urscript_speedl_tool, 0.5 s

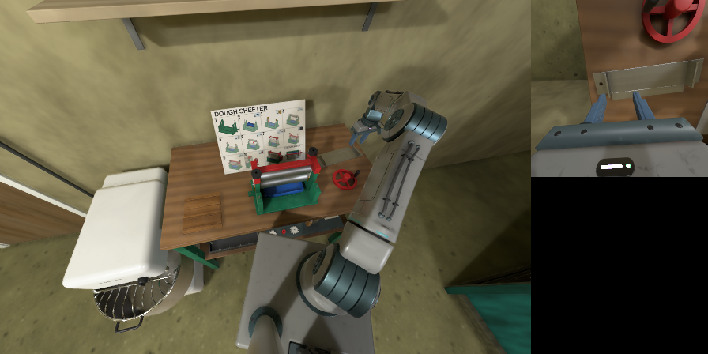R 458 644 641, -1 100 0, -96 -1 -28, 48. Base. Head 11 56. Camera 735, 0 83 55, 100 0 0

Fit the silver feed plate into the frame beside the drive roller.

speedl(in_tool([-0.012, -0.043, 0.066, 0.00, 0.02, -0.06]), a=5)
rq_move(145)
set_base([0.000, 0.000, 0.000])
set_head([0.00, 0.00])
